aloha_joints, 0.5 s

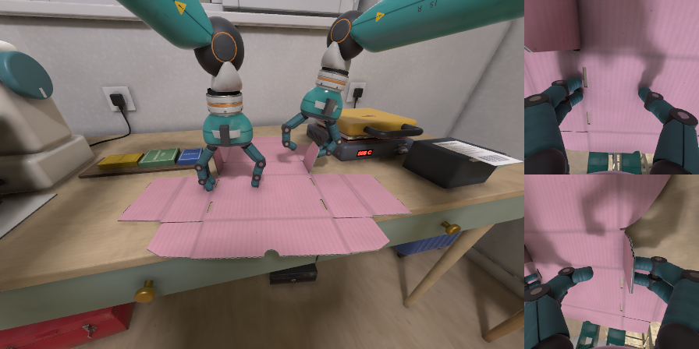R joints 94 44 -77 70 -83 71 -50, 592 -104 809, -1 22 -98, 5 -97 -22, 47, tips 0 -32 129, 12 32 131, -12 32 131. L joints 118 36 -116 88 -75 52 -20, 508 63 778, 2 0 -100, 4 -100 0, 80, tips 0 47 145, 12 -49 146, -12 -50 146. Torso joints 431. Base. Head 0 31. Camera 191 0 989, 85 0 -52, 0 -100 0
[2.051, 0.634, -2.031, 1.532, -1.301, 0.902, -0.354, 0.63, 0.000, 0.047, 0.145, 0.012, -0.049, 0.146, -0.012, -0.050, 0.146, 1.648, 0.774, -1.350, 1.215, -1.453, 1.233, -0.865, 0.37, 0.000, -0.032, 0.129, 0.012, 0.032, 0.131, -0.012, 0.032, 0.131, 0.431, 0.000, 0.000, 0.000, 0.002, 0.548]

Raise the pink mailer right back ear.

[2.028, 0.634, -2.037, 1.525, -1.313, 0.876, -0.364, 0.62, 0.000, 0.048, 0.146, 0.012, -0.047, 0.146, -0.012, -0.047, 0.147, 1.732, 0.579, -1.441, 1.091, -1.503, 1.267, -0.755, 0.36, 0.000, -0.032, 0.129, 0.012, 0.031, 0.131, -0.012, 0.031, 0.131, 0.430, 0.000, 0.000, 0.000, 0.002, 0.548]
